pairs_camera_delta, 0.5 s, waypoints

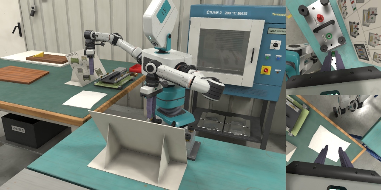R -362 -164 1763, -1 93 37, 11 36 -92, 45. L 42 105 1285, -2 93 37, -62 28 -73, 16. Base. Camera 1622, 1 -93 -37

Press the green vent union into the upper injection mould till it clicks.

R: position x=+0 y=+0 z=+0 rotation rx=-0.1 ry=+0.0 rz=+0.0 | L: position x=+64 y=+40 z=-24 rotation rx=+0.0 ry=-1.1 rz=-0.9 grip=-16 | base forward=+0 left=+0 turn_left=+0.0
